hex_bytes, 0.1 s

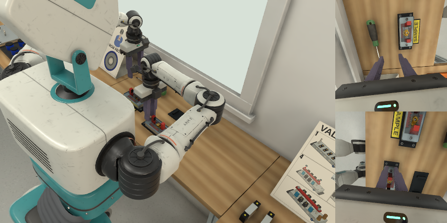R -30 797 864, -1 100 0, 73 1 69, 20. L -111 751 1110, 0 100 0, -67 0 -74, 52. Base. Camera 844, 4 66 75, 100 -6 0

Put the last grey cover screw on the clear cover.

78785775A800800800D24800800800800800800974800800800
